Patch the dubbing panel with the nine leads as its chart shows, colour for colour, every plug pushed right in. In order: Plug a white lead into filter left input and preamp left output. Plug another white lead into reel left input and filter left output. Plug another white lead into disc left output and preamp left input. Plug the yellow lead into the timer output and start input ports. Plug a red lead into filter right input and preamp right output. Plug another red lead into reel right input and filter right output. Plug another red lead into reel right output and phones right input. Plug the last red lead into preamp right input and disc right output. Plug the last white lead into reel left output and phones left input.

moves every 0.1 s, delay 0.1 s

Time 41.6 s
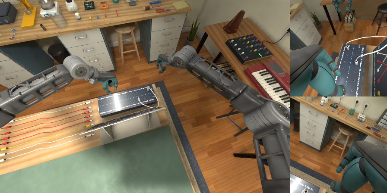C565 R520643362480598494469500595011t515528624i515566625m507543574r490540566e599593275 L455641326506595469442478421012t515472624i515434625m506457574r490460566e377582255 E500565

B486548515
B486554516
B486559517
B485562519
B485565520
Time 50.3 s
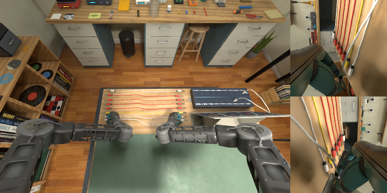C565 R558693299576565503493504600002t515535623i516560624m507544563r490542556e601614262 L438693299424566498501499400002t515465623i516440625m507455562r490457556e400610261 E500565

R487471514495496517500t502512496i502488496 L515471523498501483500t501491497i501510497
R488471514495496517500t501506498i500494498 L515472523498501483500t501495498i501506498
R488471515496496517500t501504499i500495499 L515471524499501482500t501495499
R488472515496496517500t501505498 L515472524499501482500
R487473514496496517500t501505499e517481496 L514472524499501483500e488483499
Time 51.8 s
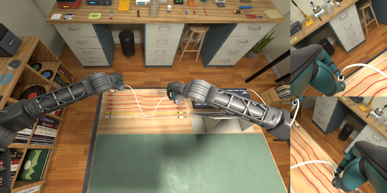C565 R534649321491599487462508592002t515535624i516560625m506545563r490543556e624589256 L465648337512599496491497400003t515465624i516440625m507455562r490457556e384590260 E500565

R488474515495496517500t501506498i500494498 L515474524499501482500
R488474515496496518500 L515475524499501482500e505497506
R489475514496496517500e497499504 L514476523499501482500
R490480512496497514500e496500505 L511479519500501485500
R492485509497497511500e496502504 L509485514500500489500
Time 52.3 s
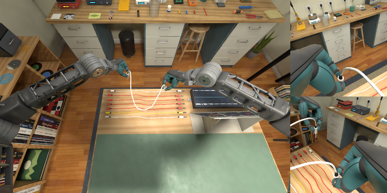C565 R526634329462590477454503589002t515535624i516560625m506545563r490543556e623588258 L474633350544590494488499401002t514465624i516440625m507455562r490457556e386588263 E500565

R495492504499498506500 L505493507
R498497502500500502500 L502497502500500498500t502493498
R500500500 L500500500
hold
hold
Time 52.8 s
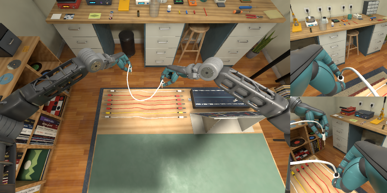C565 R523630331454585474452500587002t515535624i516560625m506545563r490543556e622588259 L477629353553585494488500401003t515465624i516440625m507455562r490457556e388589264 E500565

L500500500
hold
hold
hold
hold
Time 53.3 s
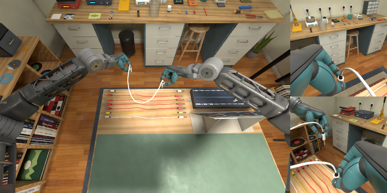C565 R524630331454585474452500588002t515535624i516560625m506545563r490543556e622588259 L477629353553585494488500401003t515465624i516440625m507455562r490457556e388589264 E500565

hold
hold
hold
B500498500
B500493501
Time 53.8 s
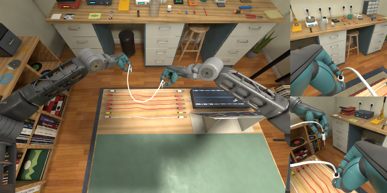C565 R524630331454585474452500588002t515535624i516560625m506545563r490543556e622588259 L477629353553585494488500401003t515465624i516440625m507455562r490457556e388589264 E500565

B501486502
B501479503
B500471504
B499464506
R501500500 B500457507
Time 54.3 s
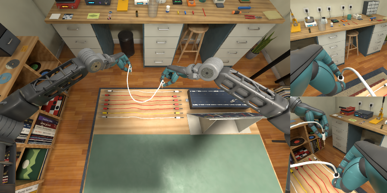C565 R523630331454585474452500588002t515535624i516560625m506545563r490543556e622588259 L477629353553585494488500401003t515465624i516440625m507455562r490457556e388589264 E500565

B500451508
B499445508
B499441509
B498437510
B497433510
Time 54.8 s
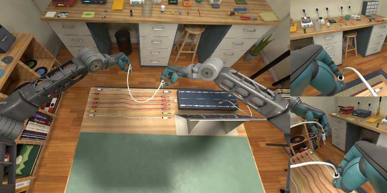C565 R524630331454585474452500588002t515535624i516560625m506545563r490543556e622588259 L477629353553585494488500401003t515465624i516440625m507455562r490457556e388589264 E500565

B498431510
B497429511
B495428511
B495428511
B495429511
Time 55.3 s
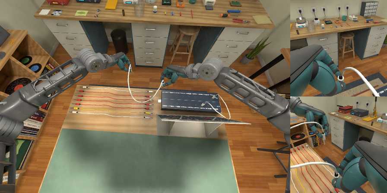C565 R523630331454585474452500588002t515535624i516560625m506545563r490543556e622588259 L477629353553585494488500401003t515465624i516440625m507455562r490457556e388589264 E500565

B495431511
B494433510
B493436510
B494440509
B494446509
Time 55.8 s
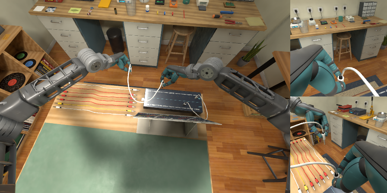C565 R524630331454585474452500588002t515535624i516560625m506545563r490543556e622588259 L477629353553585494488500401003t515465624i516440625m507455562r490457556e388589264 E500565

B494451508
B495457507
B495463505
B495470504
B497477504
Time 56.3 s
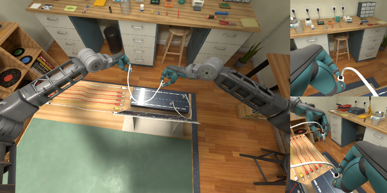C565 R524630331454585474452500588002t515535624i516560625m506545563r490543556e622588259 L477629354553585494488500401003t515465624i516440625m507455562r490457556e388589264 E500565

B498484503
B499492501
hold
hold
hold
